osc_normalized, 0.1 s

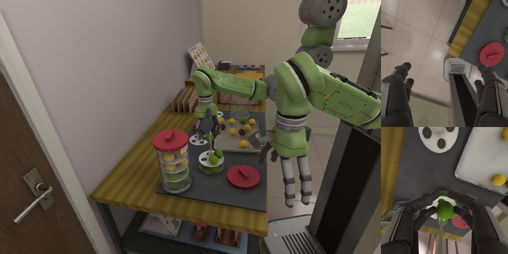R 506 -198 131, -1 8 -100, -100 -7 1, 14, tips 18 -16 145, 18 13 144, -18 24 146, -18 -24 146. L 403 222 245, 0 0 -100, 0 -100 0, 126, tips 18 74 147, 18 -74 147, -18 -74 147, -18 74 147. Base. Camera 646 591 632, -7 -87 -50, -99 13 -8

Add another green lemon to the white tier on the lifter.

[0.013, 0.036, -0.052, 0.016, -0.009, -0.006, 0.79, 0.000, 0.000, 0.000, 0.000, 0.000, 0.000, 0.000, 0.000, 0.000, 0.000, 0.000, 0.000, 0.000, 0.000, 0.000, 0.000, 0.000, 0.000, -1.00, 0.000, 0.000, 0.000, 0.000, 0.000, 0.000, 0.000, 0.000, 0.000, 0.000, 0.000, 0.000, 0.000, 0.000, 0.000]
